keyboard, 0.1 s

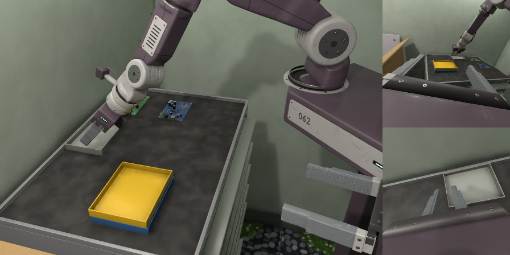R -270 530 797, -63 75 18, 27 -1 96, 30. L 169 378 414, -85 7 52, 53 7 85, 110. Camera 1548, 0 54 84, 100 1 0

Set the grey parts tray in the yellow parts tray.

R> a4 f6 w1
